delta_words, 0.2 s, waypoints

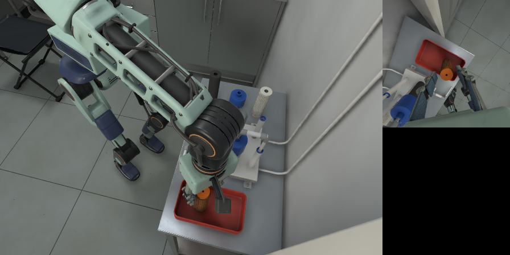R 42 569 183, 1 100 0, -87 0 -50, 58. Base. Camera 709, 2 84 54, 100 -2 0

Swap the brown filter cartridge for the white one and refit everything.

R up 12 tipaway 0 B499500500
